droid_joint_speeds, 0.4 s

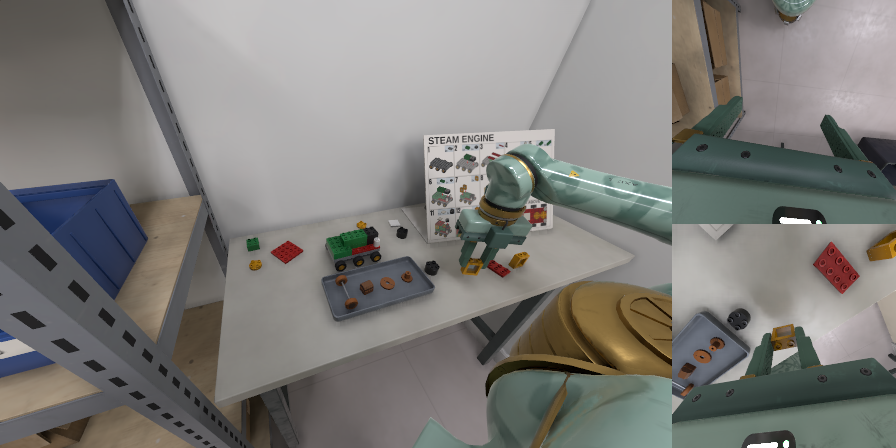R joints 105 123 -86 128 -125 114 18, 264 -524 69, 0 0 -100, -76 -64 0, 31. L joints 75 140 -54 139 147 -99 94, 225 463 152, 0 -1 -100, -86 50 0, 110. Torso joints 181. Base. Head -42 36. Camera 205 -59 429, 60 -54 -59, -67 -74 0

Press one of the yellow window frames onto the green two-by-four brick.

[-0.21, -0.74, 0.60, -0.15, -0.03, 0.47, 0.02, 0.81, 0.00, 0.01, 0.01, 0.00, 0.01, 0.00, 0.00, 0.00, -0.001, 0.000, 0.000, 0.000, 0.00, 0.00]
